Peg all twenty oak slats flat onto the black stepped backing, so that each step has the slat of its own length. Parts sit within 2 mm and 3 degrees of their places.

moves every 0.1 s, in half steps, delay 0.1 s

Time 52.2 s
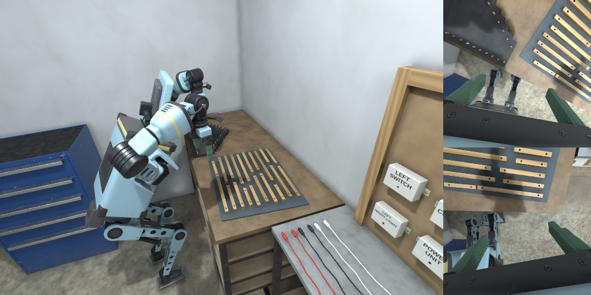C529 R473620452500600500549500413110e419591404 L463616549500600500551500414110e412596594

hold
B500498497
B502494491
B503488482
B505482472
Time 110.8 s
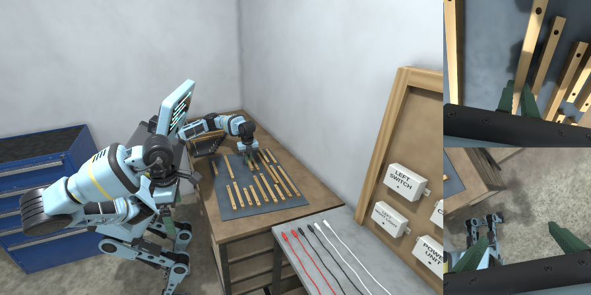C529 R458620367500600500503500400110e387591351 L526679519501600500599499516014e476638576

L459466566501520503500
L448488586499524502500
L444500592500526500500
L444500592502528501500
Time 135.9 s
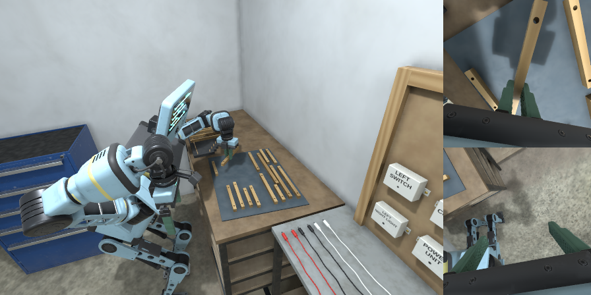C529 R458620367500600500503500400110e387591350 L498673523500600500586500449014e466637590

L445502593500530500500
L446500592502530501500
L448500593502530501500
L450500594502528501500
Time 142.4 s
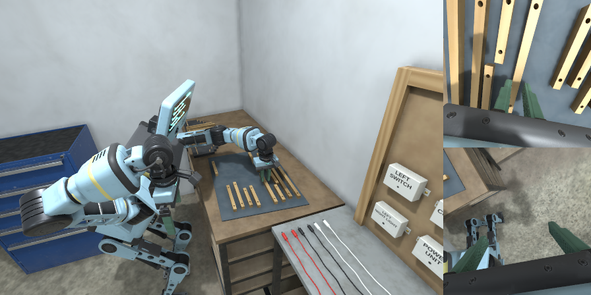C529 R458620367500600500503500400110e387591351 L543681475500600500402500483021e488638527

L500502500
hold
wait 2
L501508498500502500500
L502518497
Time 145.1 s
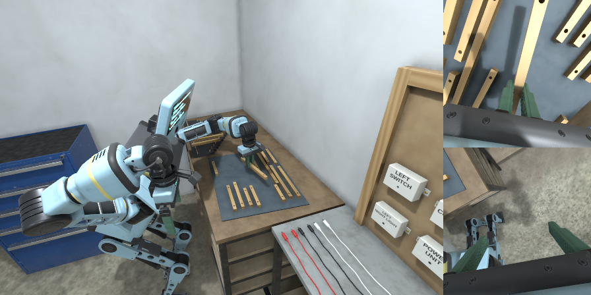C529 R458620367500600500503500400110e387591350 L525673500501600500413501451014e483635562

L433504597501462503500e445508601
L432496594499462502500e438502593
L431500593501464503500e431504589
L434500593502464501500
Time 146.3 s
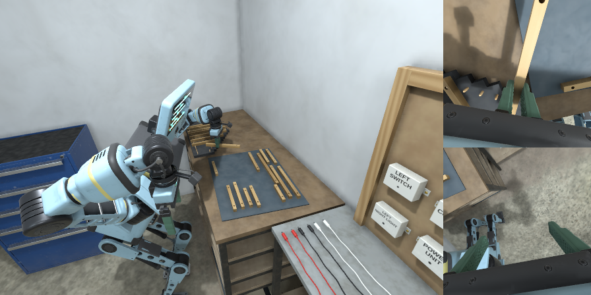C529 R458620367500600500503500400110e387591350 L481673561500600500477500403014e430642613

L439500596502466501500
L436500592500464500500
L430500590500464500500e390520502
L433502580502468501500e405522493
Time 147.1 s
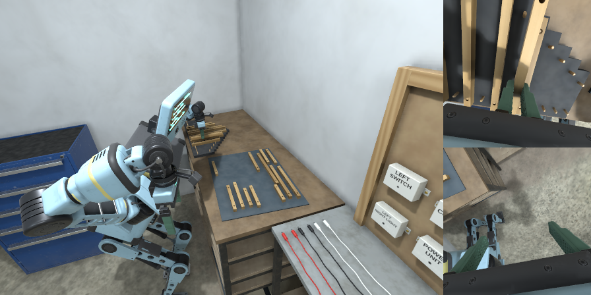C529 R458620367500600500503500400110e387591351 L455675596500600500524500403014e385648614

hold
hold
hold
L503510499
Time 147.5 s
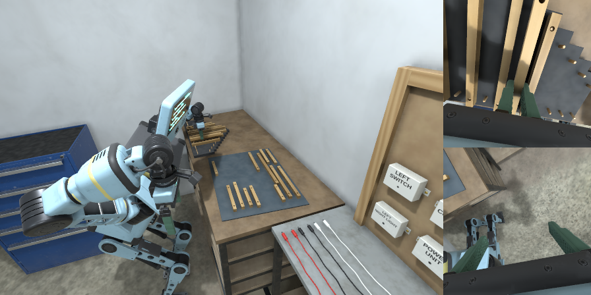C529 R458620367500600500503500400110e387591351 L453677597500600500526500404014e383647614

L503518499
L503520499e489488498
L500518500
L500522500
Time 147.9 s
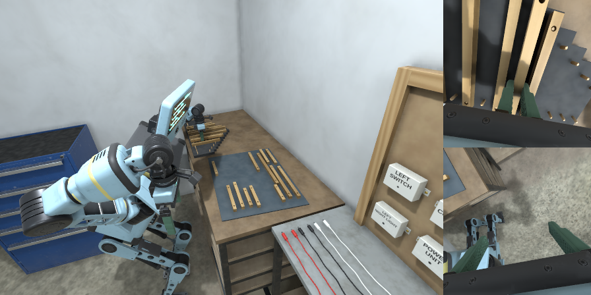C529 R458620367500600500503500400110e387591351 L454680597500600500526500403014e382646613

L500524500
L500516500
hold
hold
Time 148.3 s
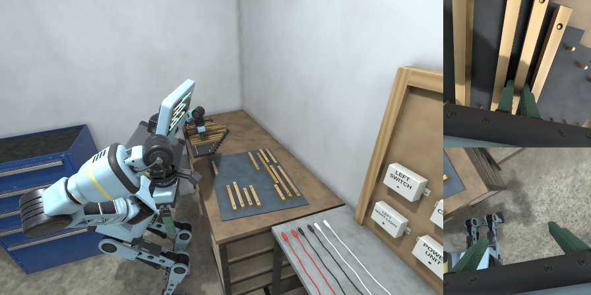C529 R458620367500600500503500400110e387591350 L454684597500600500526500403014e380645613

L500504500500500500510
L500504500500500500507
hold
hold
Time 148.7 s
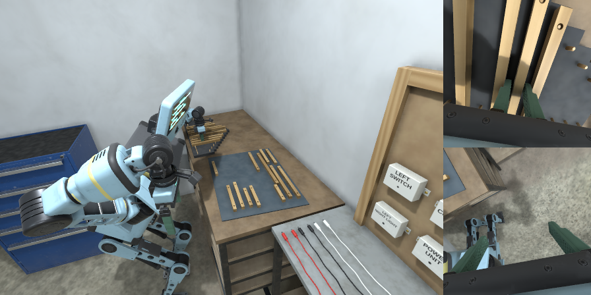C529 R458620367500600500503500400110e387591350 L454684597500600500526500403021e380645613

L500488500
L500458500
L510444492500496500500e523482506
L524454480500488500500e536472508
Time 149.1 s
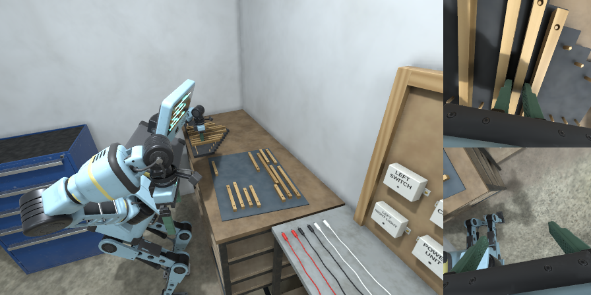C529 R458620367500600500503500400110e387591350 L454680597500600500526500403021e381645613

L542474461500478500500e561488513
L560490444500468500500e591508516
L572498435500464500500
L572500431500462500500
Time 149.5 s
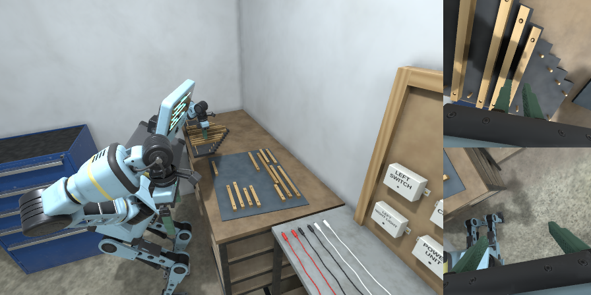C529 R458620367500600500503500400110e387591351 L462673589500600500541500409021e395643616

L572500431498462499500
L572500431498462499500
L574500432500460500500e610514481
L573500433500460500500e604506472
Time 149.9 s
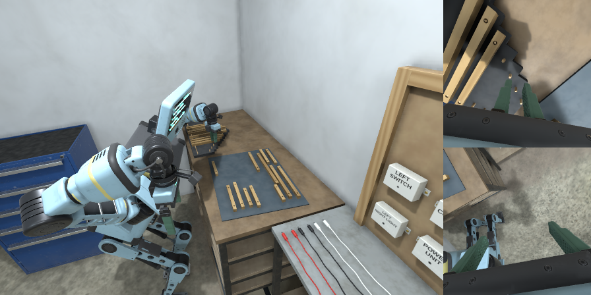C529 R458620367500600500503500400110e387591351 L478673574500600500565500424021e420647615

L572500431501462498500e600496464
L572500431501462498500e589484462
L572498431498462499500e579470460
L573498433498462499500e571464457
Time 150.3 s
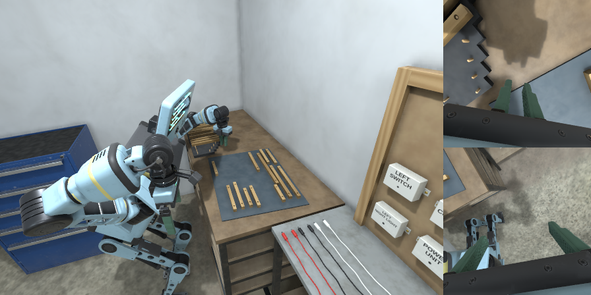C529 R458620367500600500503500400110e387591351 L494673559500600500584501446021e442646608

Re499498497 L574500432501462498500e571468450
L572502431501462498500e574480442
L571502432498462499500e568486440
L573500433498462499500
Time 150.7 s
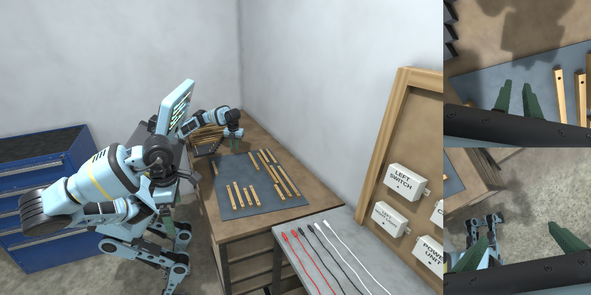C529 R458620367500600500503500400110e387591350 L510673545499600501596501472021e459640597

L574498432499462497500
L572500431499462497500
L566506439498466499500
L555518448498472499500
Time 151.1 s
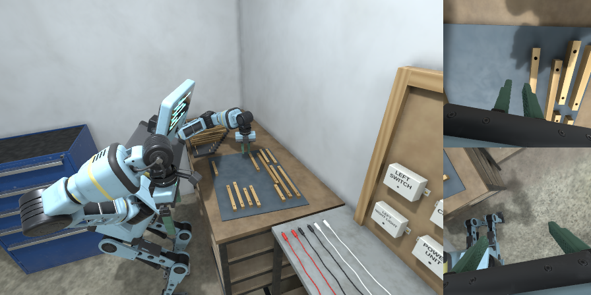C529 R458620367500600500503500400110e387591350 L528673528500600500600500504021e475638578

L539530464500480500500
L522538482500488500500
L510532492
L504516498
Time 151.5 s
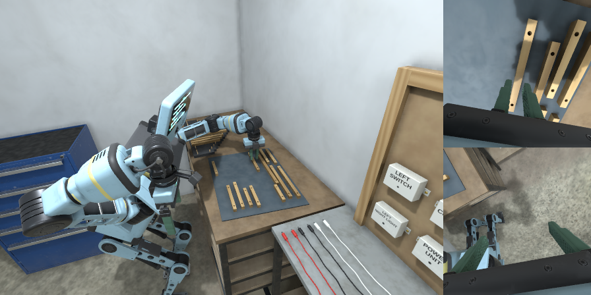C529 R458620367500600500503500400110e387591350 L535679522499600500599501517021e479640572

hold
hold
hold
L499510502
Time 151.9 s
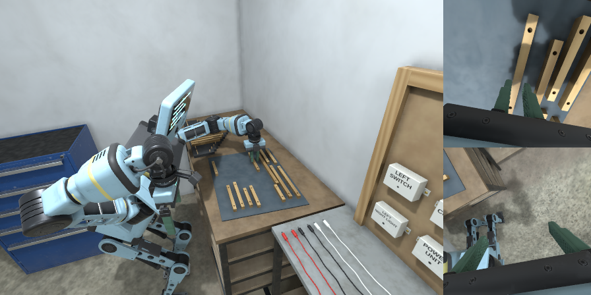C529 R458620367500600500503500400110e387591350 L536681522500600500599500517021e479641572

L498520503501500498500
L498530503
L499530502
L500520500
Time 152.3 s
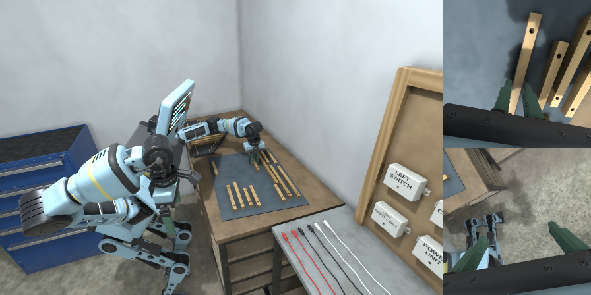C529 R458620367500600500503500400110e387591350 L535686522501600501599499517021e479643573

L500508500
hold
hold
L500500500500500500479
hold
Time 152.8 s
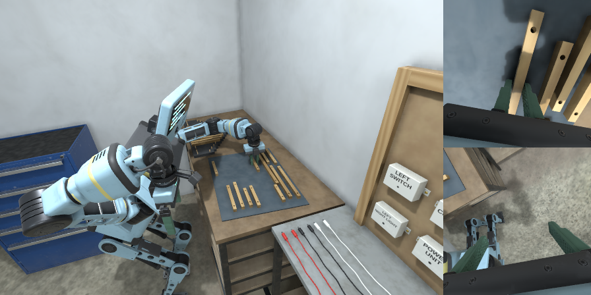C529 R458620367500600500503500400110e387591350 L535687522500600501599500517017e479644573

hold
hold
L500486500e501488498
L500458500e499472497
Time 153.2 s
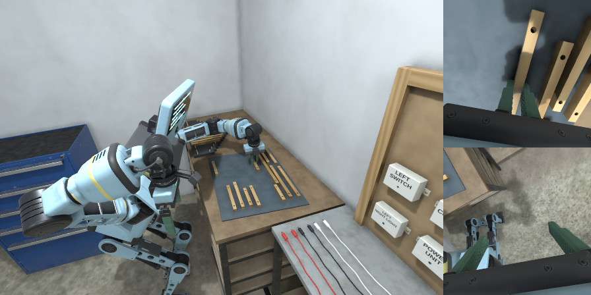C529 R458620367500600500503500400110e387591350 L535687522500600501599500517014e479644573

L493438510500502500500
L481434528500508500500
L466452552500514500500
L452478574500520500500
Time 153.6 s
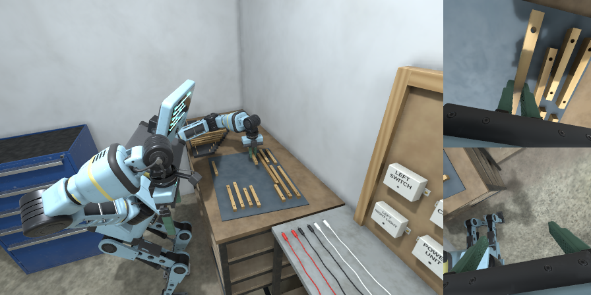C529 R458620367500600500503500400110e387592350 L532675526501600500599499513014e477638575

L443496587499524502500
L440500590499526502500e437506578
L439500589502526501500e431502572
L439500589502526501500
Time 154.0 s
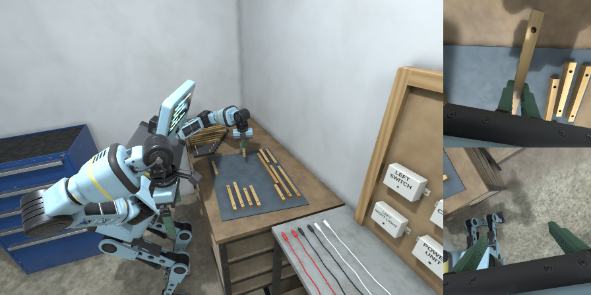C529 R458620367500600500503500400110e387592351 L520674544501600500600499495014e465639591

L440500587502526501500
L440502590501526503500
L441500588499524502500
L441500588500524500500
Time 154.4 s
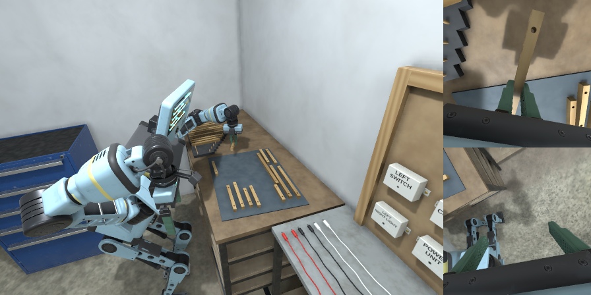C529 R458620367500600500503500400110e387592350 L507673564501600500597499475014e449641604

L440500587502526501500
L439500589502526501500
L440500590500526500500
L441500588500524500500
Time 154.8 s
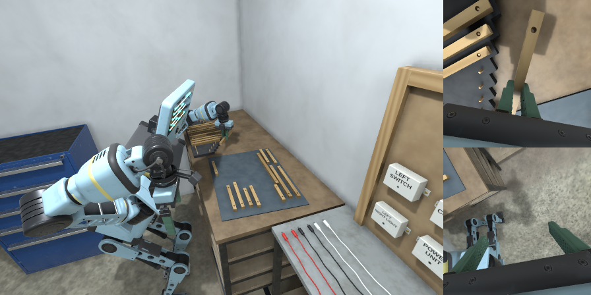C529 R458620367500600500503500400110e387592350 L493673583501600500590499457014e430644613

L441500588502524501500
L441498588502526501500
L440500587502526501500
L440500587500526500500
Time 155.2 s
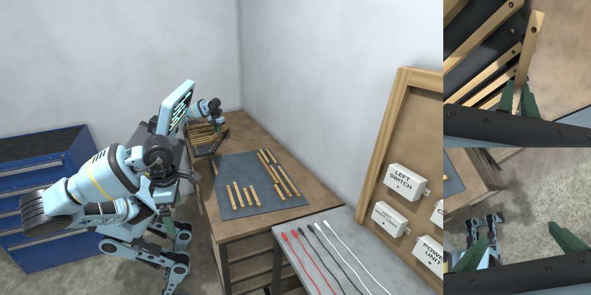C529 R458620367500600500503500400110e387592350 L480673602501600500581499441014e411645616

L441500588500526500500e434508501
L440500590502526501500e442514499
L441500588502526501500
L441500588500526500500
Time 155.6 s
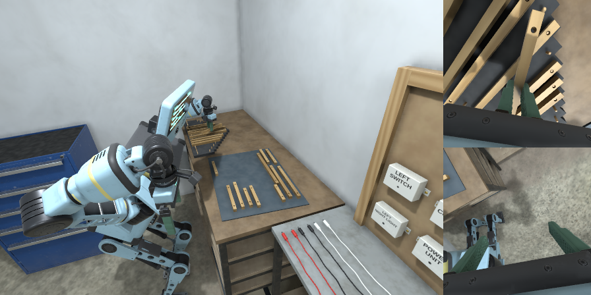C529 R458620367500600500503500400110e387592350 L467673621501600500568500426014e397647616

L440502587500526500500e452488491
L440502587502526501500e454474490
L441500588502526501500e459466489
L441500588502526501500e471462490
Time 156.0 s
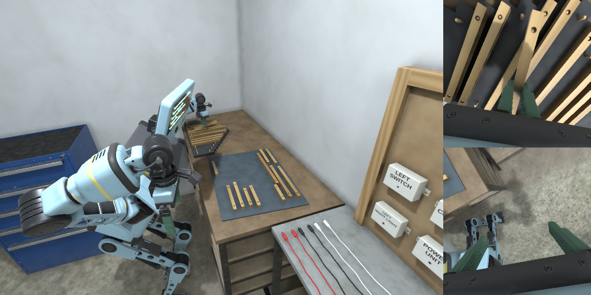C529 R458620367500600500503500400110e387591350 L452674643500600500550499413014e385643614

L441498588501526498500e480456491
L441498588501526498500e487470494
L446502582503522499500e498486499
L458510568502518501500e507494500
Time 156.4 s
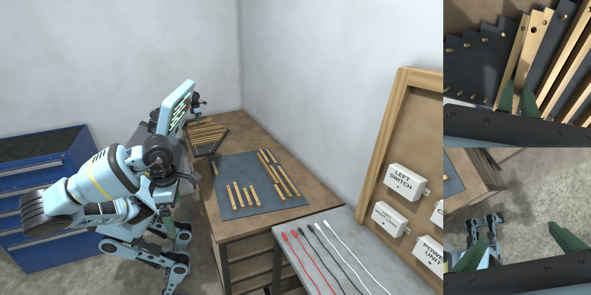C529 R458620367500600500503500400110e387591350 L440673659501600500535499406014e382638613

L470516547502514501500e506502502
L485518526500510500500e503504502
L495516511
hold
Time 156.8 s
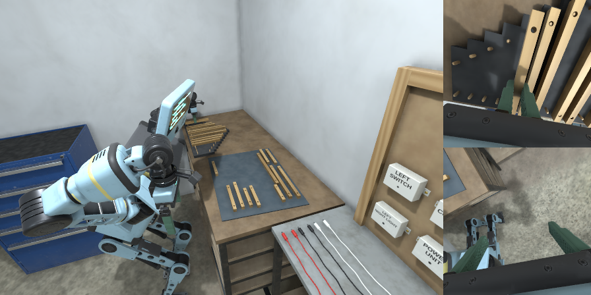C529 R458620367500600500503500400110e387591350 L434676668500600500526500404014e383637613

L500502500
hold
hold
L501508498
L501516498
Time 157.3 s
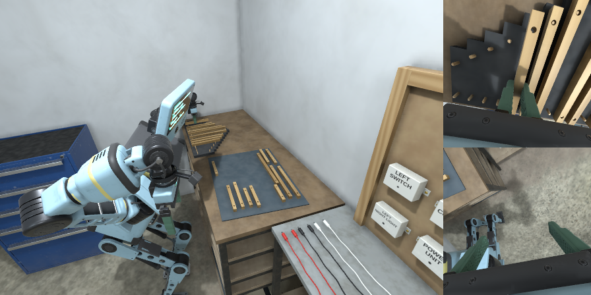C529 R458620367500600500503500400110e387591350 L434677668500600500526500404014e383637613

L500516500
L500516500
L500522500
L500526500
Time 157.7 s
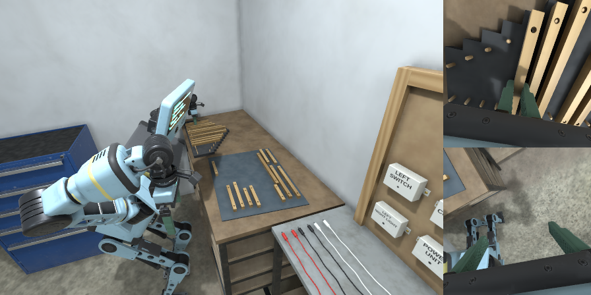C529 R458620367500600500503500400110e387591350 L434681668500600500526500404014e382638613

L500516500
hold
hold
L500502500500500500510
